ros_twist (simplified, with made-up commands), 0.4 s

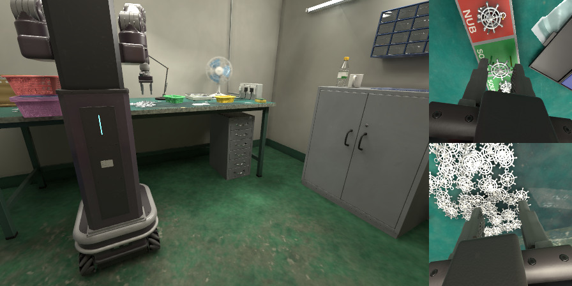R 458 -291 836, -1 0 -100, -24 -97 0, 50. L 507 32 806, -1 0 -100, 92 -39 -1, 35. Base. Camera -1108 -65 963, 84 -43 -32, -45 -89 2

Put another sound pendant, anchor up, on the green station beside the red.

right_twist: {linear: {x: 0.000, y: 0.000, z: 0.000}, angular: {x: 0.00, y: 0.00, z: 0.00}}
right_gripper: {position: 0.050}
left_twist: {linear: {x: 0.000, y: -0.001, z: -0.020}, angular: {x: 0.00, y: 0.00, z: 0.00}}
left_gripper: {position: 0.029}
cmd_vel: {linear: {x: 0.000, y: 0.000}, angular: {z: 0.000}}
